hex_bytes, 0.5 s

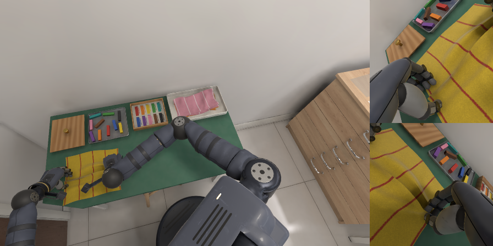R -296 901 236, 0 100 0, -48 0 88, 0, tips 17 44 122, 21 58 125, 4 57 124, -12 54 121, -28 55 109. L -500 909 183, 0 100 1, 1 1 -100, 29, tips 15 -25 124, 21 -69 125, 4 -69 125, -13 -70 122, -28 -71 109. Base. Camera 924, 3 88 47, 100 -3 0

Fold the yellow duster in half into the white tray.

800800800800800800FFF80080080080080080080080080080080080080080080080480B8277D080F800B5F8017DE7FF8008008008008008008008418007FF842800800800800
